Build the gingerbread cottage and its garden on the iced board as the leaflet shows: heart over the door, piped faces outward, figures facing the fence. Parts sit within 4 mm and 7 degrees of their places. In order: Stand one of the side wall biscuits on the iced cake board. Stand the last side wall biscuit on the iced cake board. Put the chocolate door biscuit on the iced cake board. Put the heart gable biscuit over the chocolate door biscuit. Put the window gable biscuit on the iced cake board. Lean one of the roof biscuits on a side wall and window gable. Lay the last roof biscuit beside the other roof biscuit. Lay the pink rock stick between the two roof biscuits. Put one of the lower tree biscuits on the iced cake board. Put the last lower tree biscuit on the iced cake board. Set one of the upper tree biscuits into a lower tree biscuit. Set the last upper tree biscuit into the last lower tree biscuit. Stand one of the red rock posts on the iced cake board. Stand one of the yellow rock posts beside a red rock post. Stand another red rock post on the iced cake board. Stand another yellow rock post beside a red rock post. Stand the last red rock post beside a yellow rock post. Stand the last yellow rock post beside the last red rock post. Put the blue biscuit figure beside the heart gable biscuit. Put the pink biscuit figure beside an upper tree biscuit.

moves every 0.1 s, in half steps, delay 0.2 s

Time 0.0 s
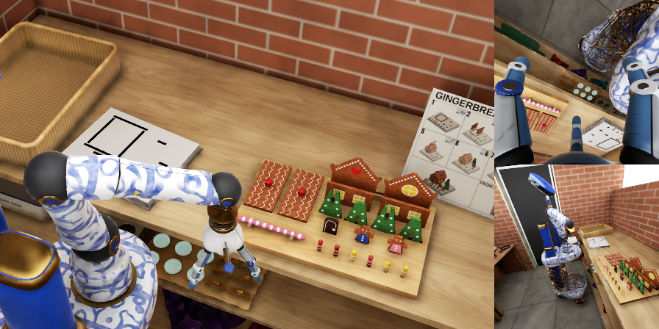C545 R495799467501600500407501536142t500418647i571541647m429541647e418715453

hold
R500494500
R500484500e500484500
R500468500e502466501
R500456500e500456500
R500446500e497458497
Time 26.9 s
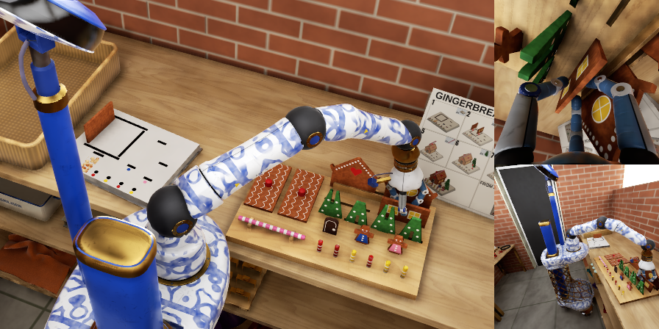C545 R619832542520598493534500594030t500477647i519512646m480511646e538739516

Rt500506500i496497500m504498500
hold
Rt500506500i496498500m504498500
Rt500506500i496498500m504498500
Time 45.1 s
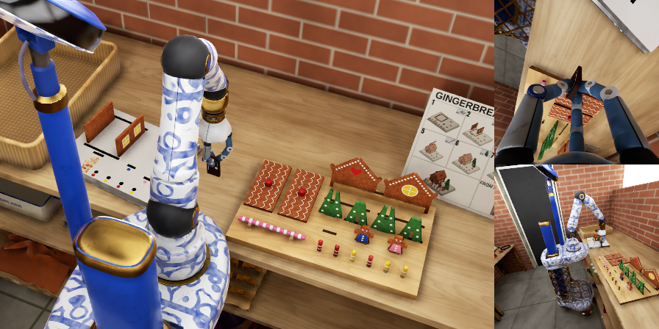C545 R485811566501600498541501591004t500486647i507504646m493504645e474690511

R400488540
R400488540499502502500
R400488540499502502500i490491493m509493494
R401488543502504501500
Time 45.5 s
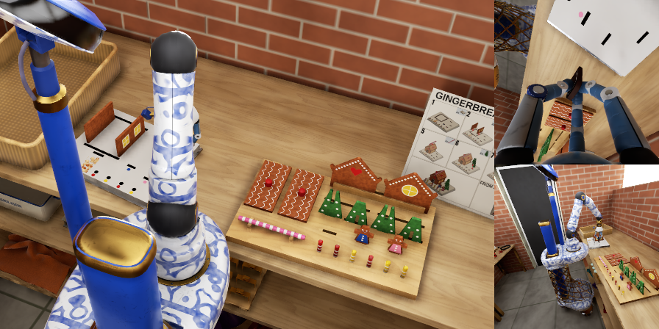C545 R462809575500600498543502590004t500486647i506505645m494505645e468692516

R400488540502504501500
R400490540
R399492542500502503500
R401496543499504502500
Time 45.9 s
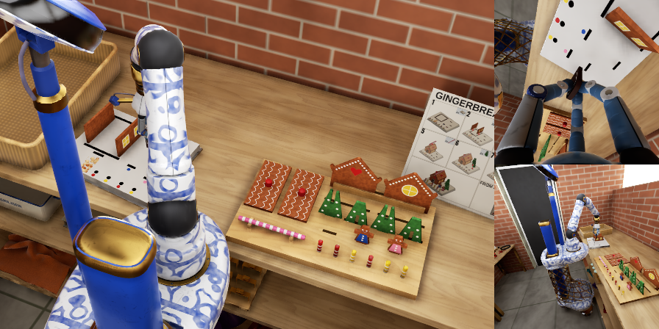C545 R441806584500600497545503589004t500486647i506505645m494505645e460696523

R399504542
R400514540502502501500
R407532538
R418552534
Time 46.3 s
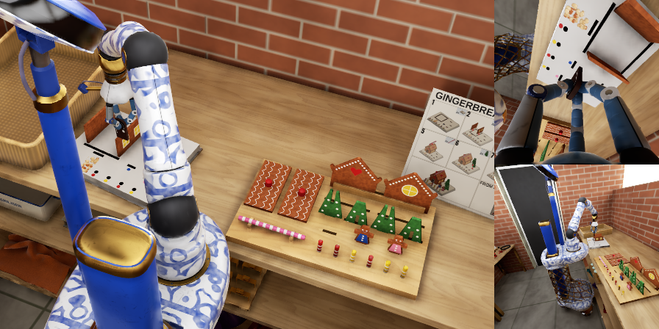C545 R418806593499600496547504588004t500486647i506505645m494505645e451704532

R444568524502502501500e469558542
R470576514e482548535
R489568507e490534522
R499550502e493522512
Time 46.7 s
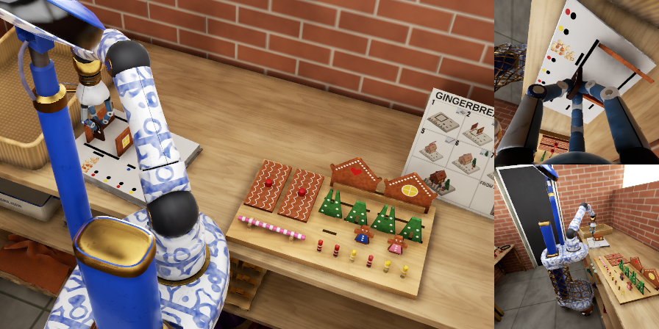C545 R401816600499600496548504588004t500486647i506505645m494505645e441717542

R503526500
R503508500
hold
hold
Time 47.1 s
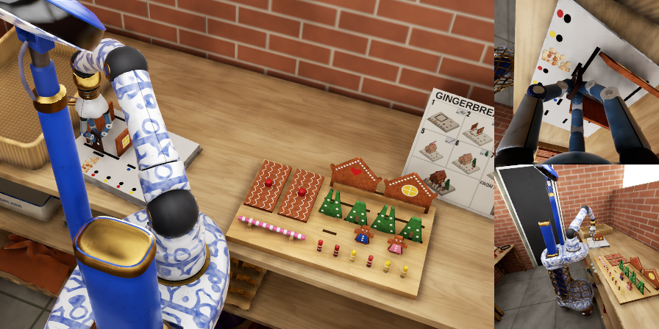C545 R399827601499600496548504588004t500486647i506505645m494505645e438723545

R500500500496502502500
R497502500493504502500
R496510502
R499514502
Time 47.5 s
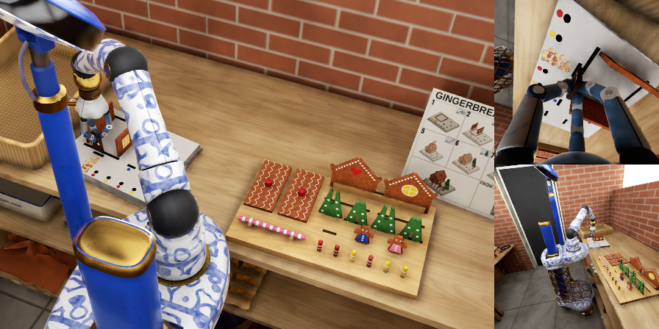C545 R399827601498600495548505587004t500486647i506505645m494505645e439723545

R500512500
R501512498
R501512498
R500510500
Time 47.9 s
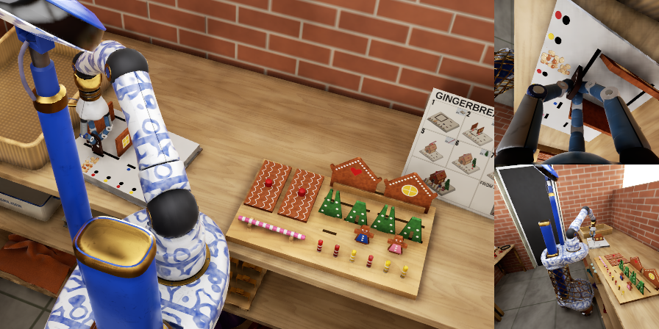C545 R399830601498600494549507587004t500486647i506505645m494505645e438725547

hold
hold
hold
R500506500
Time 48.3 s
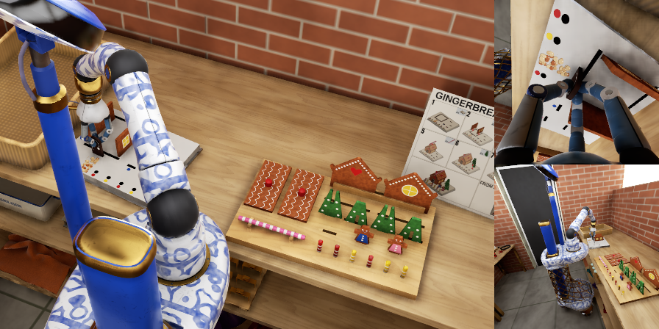C545 R399832601498600493549507587004t500486647i506505645m494505645e438726547

R500512500
R500512500
R500510500t500509496i492494495m507495496
R501508498t500503499i497498499m502498499
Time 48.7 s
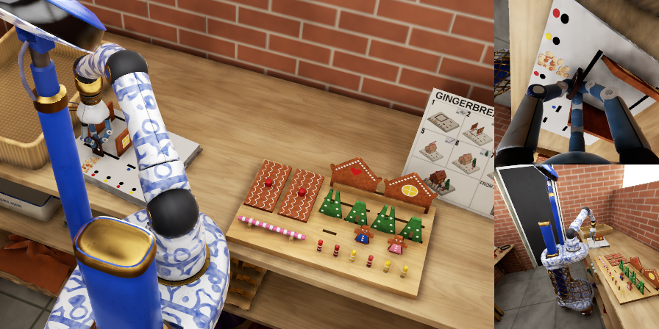C545 R399833601498600494549507587004t500486647i506505645m494505645e438727548

Rt500499500i501500500m499500500
Rt500499500i501500500m499501500
Rt500498499i502501499m498501499
Rt500498499i502501499
